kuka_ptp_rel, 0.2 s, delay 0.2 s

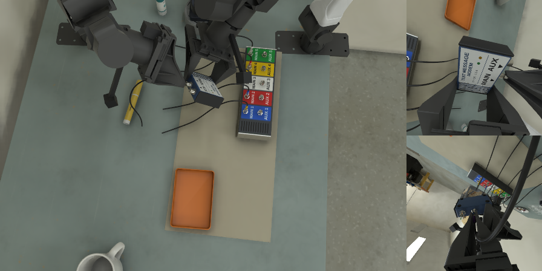R joints 35 -15 112 43 46 -79, 289 -33 212, -2 84 -54, -76 -37 -54, 7. L joints 65 -17 124 35 98 -111, 265 5 166, 38 -50 -78, 0 -84 54, 60. Camera 614 36 929, -29 -2 -96, -5 100 -1

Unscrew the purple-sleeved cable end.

R: PTP_REL {A1 -0.01, A2 -0.12, A3 0.70, A4 0.00, A5 0.00, A6 -3.35}
R: GRIP(26.8)
L: GRIP(49.5)
